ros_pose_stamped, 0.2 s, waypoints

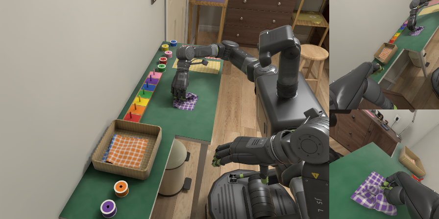R 447 -240 838, 0 0 -100, 15 99 0, 0, tips 15 63 114, 24 59 125, 5 37 119, -13 48 122, -28 50 109. L 286 335 1083, 0 0 -100, -86 52 0, 96, tips 15 12 123, 21 -106 124, 4 -106 125, -13 -107 122, -28 -104 102. Base. Camera 446 702 1598, 7 -74 -67, -100 -9 -1
right_pose: {position: {x: 0.4467, y: -0.2397, z: 0.8377}, orientation: {x: 0.073, y: 0.997, z: -0.002, w: 0.000}}
right_gripper: {position: 0.0000}
right_thumb: {thumb_x: 0.0145, thumb_y: 0.0627, thumb_z: 0.1140}
right_index: {index_x: 0.0236, index_y: 0.0591, index_z: 0.1246}
right_middle: {middle_x: 0.0051, middle_y: 0.0374, middle_z: 0.1191}
right_ring: {ring_x: -0.0128, ring_y: 0.0480, ring_z: 0.1219}
right_little: {little_x: -0.0278, little_y: 0.0498, little_z: 0.1093}
left_pose: {position: {x: 0.2863, y: 0.3348, z: 1.0831}, orientation: {x: 0.492, y: -0.871, z: 0.001, w: 0.002}}
left_gripper: {position: 0.0960}
left_thumb: {thumb_x: 0.0151, thumb_y: 0.0120, thumb_z: 0.1231}
left_index: {index_x: 0.0211, index_y: -0.1057, index_z: 0.1242}
left_middle: {middle_x: 0.0040, middle_y: -0.1062, middle_z: 0.1253}
left_ring: {ring_x: -0.0125, ring_y: -0.1069, ring_z: 0.1215}
left_little: {little_x: -0.0281, little_y: -0.1044, little_z: 0.1022}
base: {forward: 0.0000, left: 0.0000, turn_left: 0.000}

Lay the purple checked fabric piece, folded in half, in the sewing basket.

right_pose: {position: {x: 0.4474, y: -0.2419, z: 0.8508}, orientation: {x: 0.073, y: 0.997, z: -0.002, w: 0.001}}
right_thumb: {thumb_x: 0.0206, thumb_y: 0.0787, thumb_z: 0.1012}
right_index: {index_x: 0.0199, index_y: 0.0382, index_z: 0.1151}
right_middle: {middle_x: 0.0051, middle_y: 0.0347, middle_z: 0.1179}
right_ring: {ring_x: -0.0128, ring_y: 0.0479, ring_z: 0.1219}
right_little: {little_x: -0.0277, little_y: 0.0498, little_z: 0.1093}
left_pose: {position: {x: 0.2866, y: 0.3347, z: 1.0831}, orientation: {x: 0.492, y: -0.871, z: 0.001, w: 0.002}}
